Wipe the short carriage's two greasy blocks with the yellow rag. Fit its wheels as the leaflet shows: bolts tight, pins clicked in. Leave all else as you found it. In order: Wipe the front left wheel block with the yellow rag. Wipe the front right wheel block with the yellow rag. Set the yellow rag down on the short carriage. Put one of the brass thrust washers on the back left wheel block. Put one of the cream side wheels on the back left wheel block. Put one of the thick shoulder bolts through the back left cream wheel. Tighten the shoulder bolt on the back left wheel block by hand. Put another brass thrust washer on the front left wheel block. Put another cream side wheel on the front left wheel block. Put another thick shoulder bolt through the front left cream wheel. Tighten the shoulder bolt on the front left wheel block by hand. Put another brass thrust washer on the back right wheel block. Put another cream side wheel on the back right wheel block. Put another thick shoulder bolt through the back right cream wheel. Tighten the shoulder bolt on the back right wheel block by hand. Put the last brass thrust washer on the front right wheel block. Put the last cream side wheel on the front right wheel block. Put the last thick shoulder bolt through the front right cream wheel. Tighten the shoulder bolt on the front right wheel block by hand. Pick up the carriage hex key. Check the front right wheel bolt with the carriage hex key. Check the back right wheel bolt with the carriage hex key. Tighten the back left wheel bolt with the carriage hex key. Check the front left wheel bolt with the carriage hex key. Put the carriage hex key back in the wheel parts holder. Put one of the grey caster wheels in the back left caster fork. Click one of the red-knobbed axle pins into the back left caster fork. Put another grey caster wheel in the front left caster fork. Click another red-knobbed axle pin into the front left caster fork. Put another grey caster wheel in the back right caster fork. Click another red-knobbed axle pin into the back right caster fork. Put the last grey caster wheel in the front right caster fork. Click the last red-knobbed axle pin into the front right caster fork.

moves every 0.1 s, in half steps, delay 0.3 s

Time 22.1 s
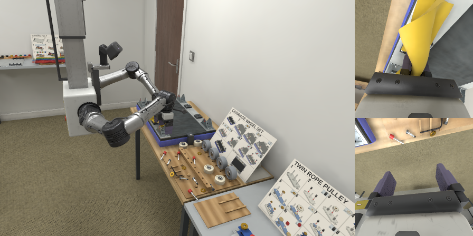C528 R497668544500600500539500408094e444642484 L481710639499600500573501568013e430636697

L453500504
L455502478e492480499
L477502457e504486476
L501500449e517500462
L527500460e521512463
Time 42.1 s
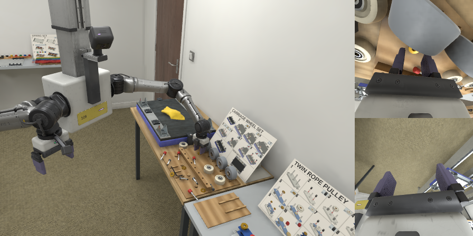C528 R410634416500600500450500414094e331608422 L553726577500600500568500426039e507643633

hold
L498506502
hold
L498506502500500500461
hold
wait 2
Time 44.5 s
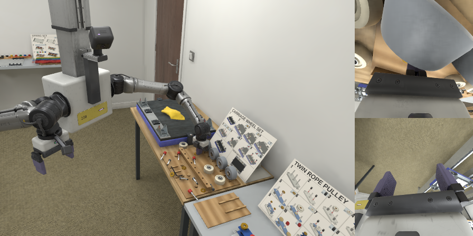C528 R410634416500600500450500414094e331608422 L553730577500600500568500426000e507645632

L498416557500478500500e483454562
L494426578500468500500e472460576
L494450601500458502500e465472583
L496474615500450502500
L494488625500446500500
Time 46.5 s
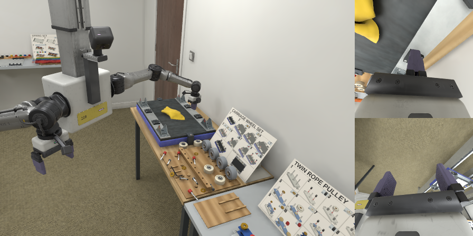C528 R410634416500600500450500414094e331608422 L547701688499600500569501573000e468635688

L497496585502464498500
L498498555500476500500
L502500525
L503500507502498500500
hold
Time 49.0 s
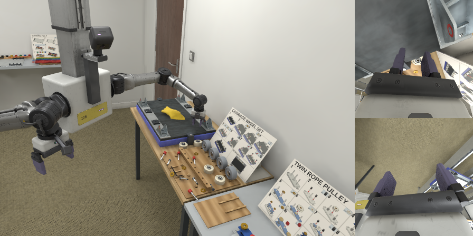C528 R410634416500600500450500414094e331608422 L551705626500600501594500466039e486636673

L508512377500562500500e550506413
L506520385500558500500e544508412
L506526399498550500500e535514421
L503530427498536500500
L502524454500522500500
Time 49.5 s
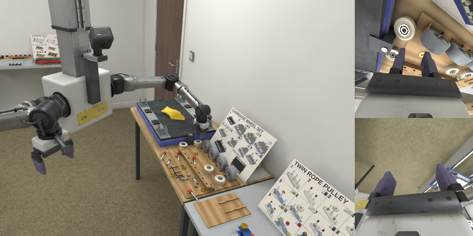C528 R410634416500600500450500414094e331608422 L553708592500600501559501420039e500638653

L502514480500510500500
hold
hold
hold
L494512499
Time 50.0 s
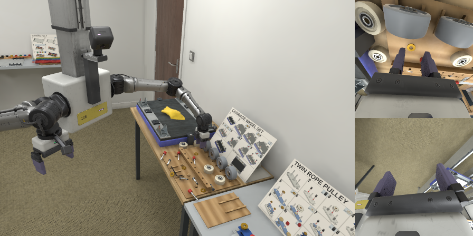C528 R410634416500600500450500414094e331608422 L554714578500600500538500408039e506641638

L488526498
L480546496
L476558496
L480556496
L486546498
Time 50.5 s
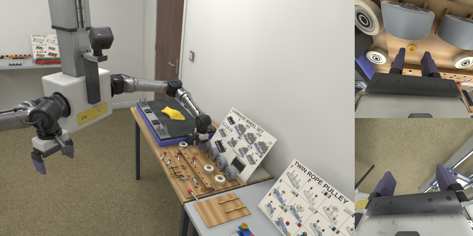C528 R410634416500600500450500414094e331608422 L552718577500600500538500408039e506642638

L494530499
L498516502
hold
hold
hold
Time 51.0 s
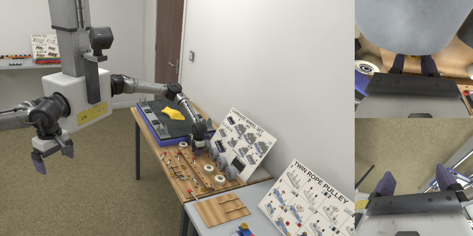C528 R410634416500600500450500414094e331608422 L548730577500600500538500408039e505648637

L500500498500500500461
hold
L500500500
hold
hold
hold
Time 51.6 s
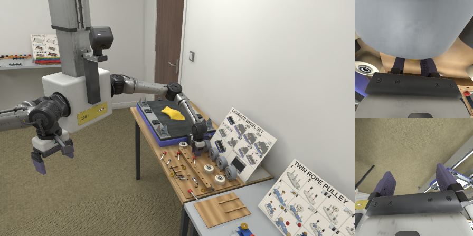C528 R410634416500600500450500414094e331608422 L548730577500600500538500408032e505649637

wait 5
L500498500
L500490502
L501478504e501482506
L501462516500492500500
L500442535500484500500
L498432559500474500500
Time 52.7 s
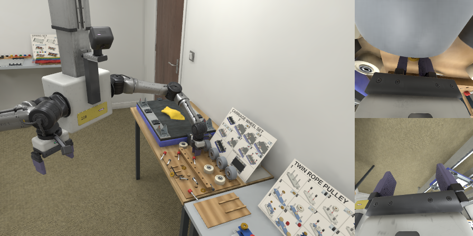C528 R410634416500600500450500414094e331608422 L548730577500600500538500408027e505648637

L497430583500462500500
L496440599500454502500
L497454609500450502500
L496472615502446500500
L497484621502444500500
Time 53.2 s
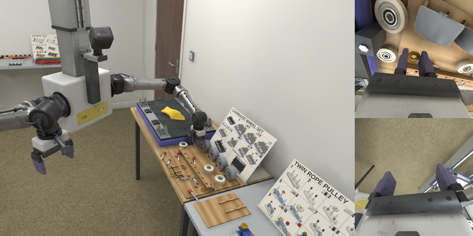C528 R410634416500600500450500414094e331608422 L548716586500600500552500415027e501640650

L496490623500444500500
L496492625500442500500
L496492625500442500500
L496492625500442500500
L496492623502442500500
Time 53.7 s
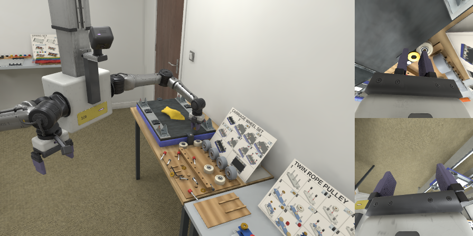C528 R410634416500600500450500414094e331608422 L547707617500600500586500450027e487637671

L496492625502442502500
L496492623500444500500
L498492624500444500500
L496492625500442500500
L496492623502442500500
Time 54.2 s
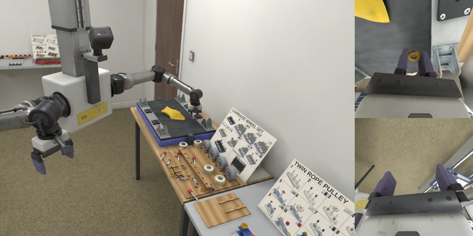C528 R410634416500600500450500414094e331608422 L546705654499600500600501508027e474635684

L496492625502442500500
L496492623502444500500
L497492621502444498500
L498492613500446498500
L497494595500456500500
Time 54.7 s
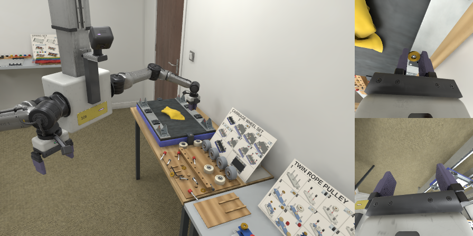C528 R410634416500600500450500414094e331608422 L545703685499600500584501554027e467634689

L498496567502470500500
L500498536502482500500
hold
hold
L502500500
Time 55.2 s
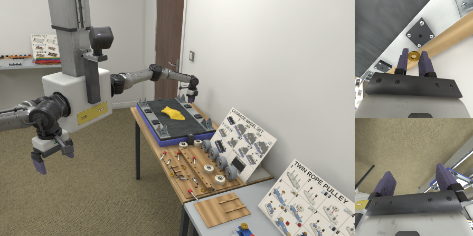C528 R410634416500600500450500414094e331608422 L544700716500600500549501587027e470635687

L502500500
hold
L498506502
L491514504
L484524507
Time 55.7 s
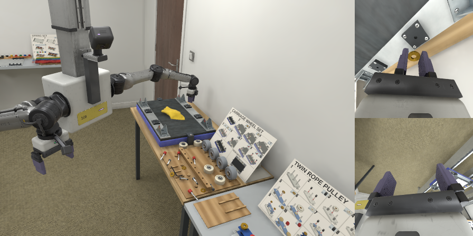C528 R410634416500600500450500414094e331608422 L544700717500600500546500589027e471635687

L479534513
L479536513
L484532507
L491522504
L498512502
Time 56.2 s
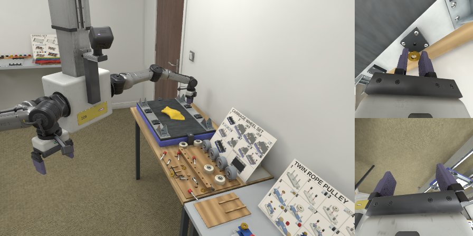C528 R410634416500600500450500414094e331608422 L541705719500600500546500589027e469636687

L502506500
hold
L500500500
hold
hold
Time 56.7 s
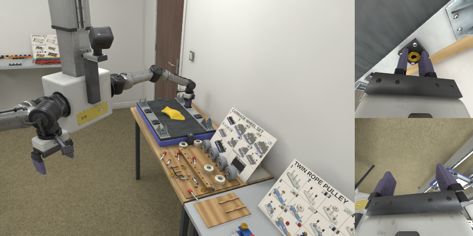C528 R410634416500600500450500414094e331608422 L539711720500600500546500589027e470637687

L500500500500500500511
hold
hold
hold
hold
hold
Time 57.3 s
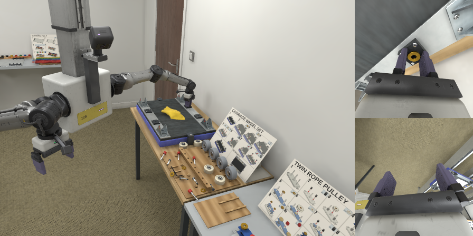C528 R410634416500600500450500414094e331608422 L539711720500600500546500589035e470637687

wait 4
L500494498
L502482498
L509470496
L518460491
L521460487
L521470487
L514482492
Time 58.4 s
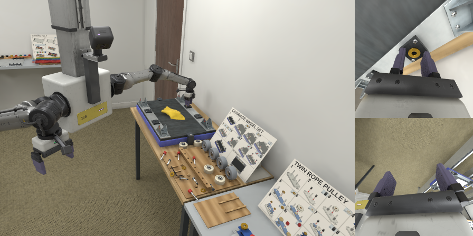C528 R410634416500600500450500414094e331608422 L540707720500600500546500589038e469636688

L507492495
hold
hold
L497500481500504500536
L495500459500510500500
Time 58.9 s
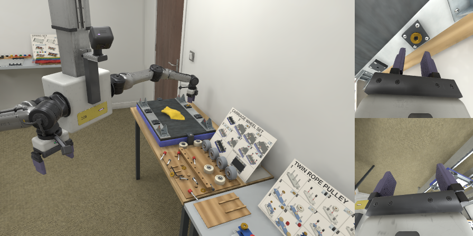C528 R410634416500600500450500414094e331608422 L544700717500600500546500589038e470635687

L491498427500518500500
L487498402500524500500
L486498386500526500500
L485496377498528500500
L484498375498530500500
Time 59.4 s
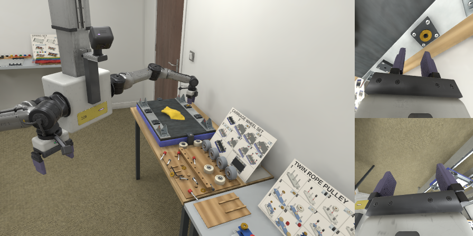C528 R410634416500600500450500414094e331608422 L543700708500600500553500585038e466634690

L484498375498530500500
L484502373500530502500
L486506374500530502500
L486512374498530502500
L484516375498530500500
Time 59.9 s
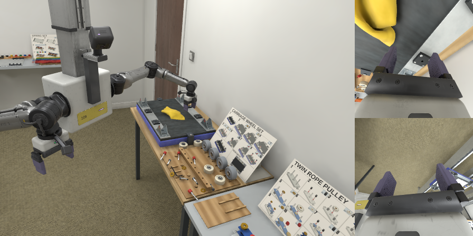C528 R410634416500600500450500414094e331608422 L539699676501600500573499568074e461631692

L484518375500530500500
L484520375500530500500
L486520376498530500500
L485518377498528502500e557516453
L485520377500528502500e561514446
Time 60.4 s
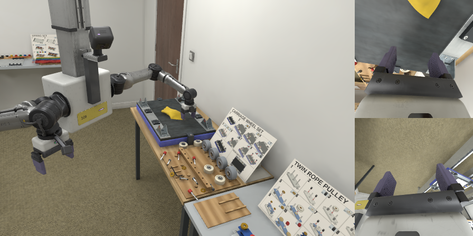C528 R410634416500600500450500414094e331608422 L534703642500600500589500545074e470634687

L485520377500530500500e562520436
L484526383500528500500e559522433
L486528398500524500500
L491526425498518500500
L494522452498512500500
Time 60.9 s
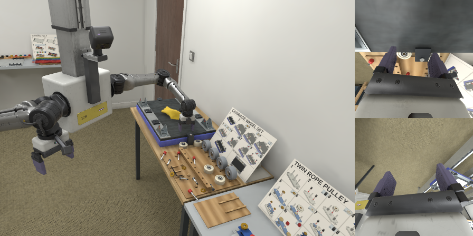C528 R410634416500600500450500414094e331608422 L531708609500600500598500519074e485640673

L496512477500506500500
hold
hold
hold
hold
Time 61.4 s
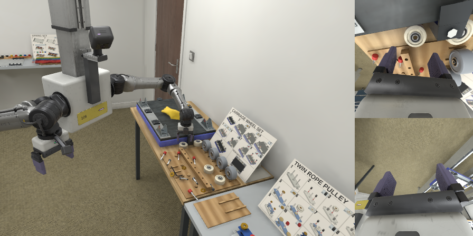C528 R410634416500600500450500414094e331608422 L528714591500600500600500504074e494644661

L501512504
L501528506
L498546510
L498558514
L498556512
L501546508
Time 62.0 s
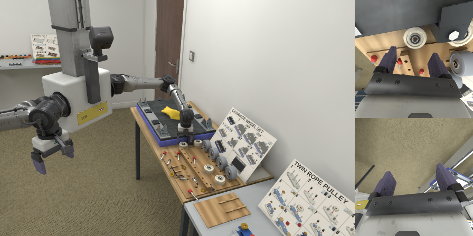C528 R410634416500600500450500414094e331608422 L528717592500600500600500504074e494645661

L502530502
L500516500
hold
hold
hold
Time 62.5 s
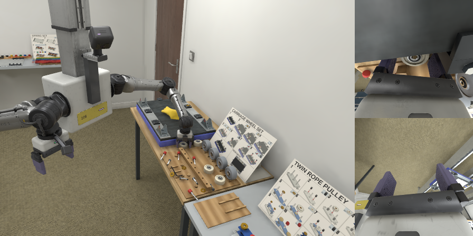C528 R410634416500600500450500414094e331608422 L528730594500600500600500504074e494650660

L500500500498500500460
L500500500498500500460
L500500500500500500460
L500500500500500500460
L500500500500500500460
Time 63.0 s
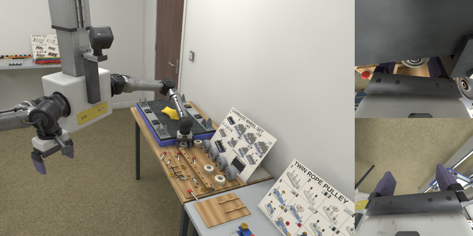C528 R410634416500600500450500414094e331608422 L528730594500600499600500504072e494650660

L500500500500500500490
L500500500500500500490
L500500500500500500490
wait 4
L500494500
L500488500
L500472500
L500454500
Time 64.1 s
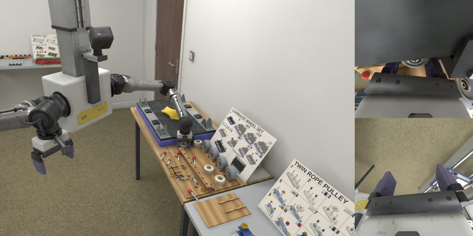C528 R410634416500600500450500414094e331608422 L528730594500600499600500504057e494650660

L502438500
L502426500
L502426513500494500500e490468521
L506436534500486500500
L509450563500476500500
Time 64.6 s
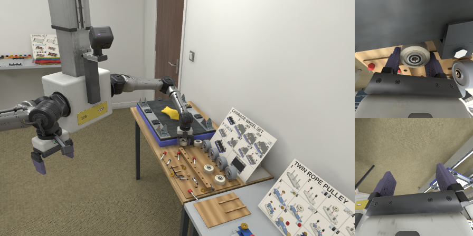C528 R410634416500600500450500414094e331608422 L528721594500600499600500504057e493646663

L514462592502466500500
L517472609500458502500
L517478619500454502500
L519478623500452500500
L519478623502452500500
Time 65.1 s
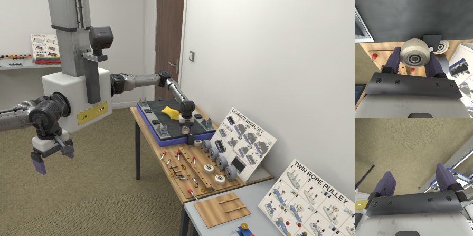C528 R410634416500600500450500414094e331608422 L530705606500600500598500521057e486639673

L519478621502452500500
L519478621500452500500
L519482623500452500500
L519486623502452500500
L519492623502452500500e475496516
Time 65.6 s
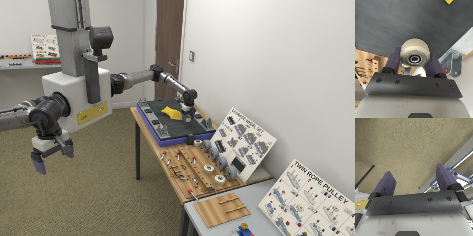C528 R410634416500600500450500414094e331608422 L534700636500600499582501558057e471634686

L520496624502452500500e484500511
L519500623500452500500e493502507
L519502623500452498500e502502500
L520504624502452498500
L520504624502452500500
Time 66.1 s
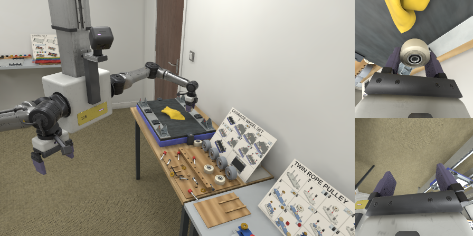C528 R410634416500600500450500414094e331608422 L540696673499600499544501590057e463632692

L520504617502454500500
L517504609502458500500
L516504592502464500500
L512502567502474500500
L509502540502484500500
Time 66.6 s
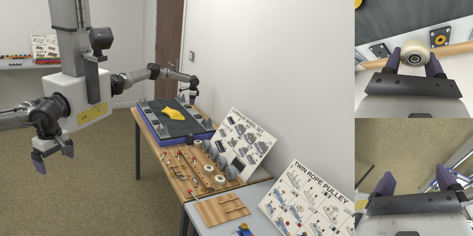C528 R410634416500600500450500414094e331608422 L545697706499600499500501600057e467634689

L505502517502492500500
hold
hold
L494508499
L487518496500500498500
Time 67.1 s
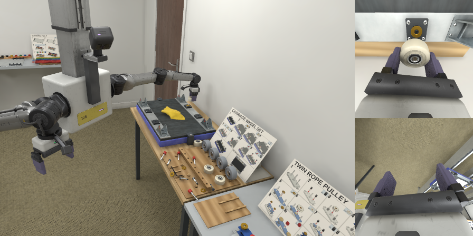C528 R410634416500600500450500414094e331608422 L547697722499600499478500598057e478639680

L477530494
L472538495500502498500
L478534496
L487526496500500498500
L494516497
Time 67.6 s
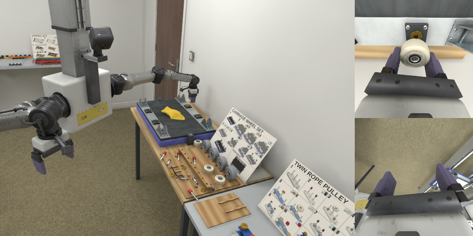C528 R410634416500600500450500414094e331608422 L544701721500600500478500598057e474638684

L498508500
L500504500
hold
hold
L500500500500500500511
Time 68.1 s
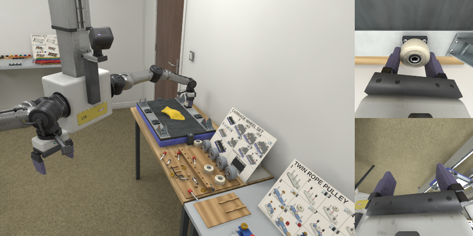C528 R410634416500600500450500414094e331608422 L541708721501600501478500598057e470637687

hold
hold
hold
hold
hold
hold
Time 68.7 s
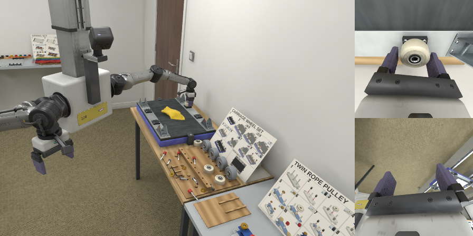C528 R410634416500600500450500414094e331608422 L541708721501600500478500598067e470637687

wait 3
L502494500
L504482501
L512470502
L521460506
L528460505
L526470505
L518484501
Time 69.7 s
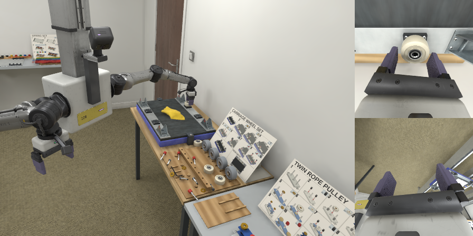C528 R410634416500600500450500414094e331608422 L542704721501600501478500598068e470636687

hold
hold
L500500502
hold
hold
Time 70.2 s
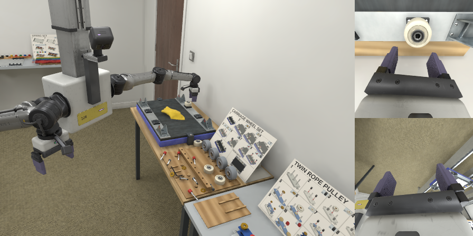C528 R410634416500600500450500414094e331608422 L547698722501600500478500598068e476638682

L495500483498496502460
L491500460496492501460
L482498430491488503460
L475498404489482504500
L471498387487478506467
